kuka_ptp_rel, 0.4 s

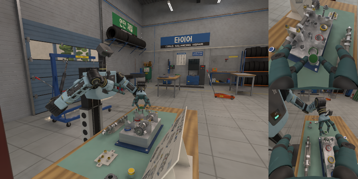R joints -11 62 39 126 134 -90 39, 323 -233 303, 4 88 -48, 100 -2 5, 112, tips 19 -66 131, 19 66 131, -19 66 131, -19 -66 131. L joints 40 26 -47 120 56 -74 89, 441 -50 155, 27 -68 -68, -93 -37 0, 112, tips 19 66 131, 19 -64 132, -19 -20 132, -19 21 133. Torso joints 678. Base. Camera 812 -1007 463, -40 90 -17, 91 41 -1

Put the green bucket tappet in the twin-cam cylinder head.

L: PTP_REL {A1 0.06, A2 -0.03, A3 -0.10, A4 -0.02, A5 -0.08, A6 -0.15, A7 0.08}
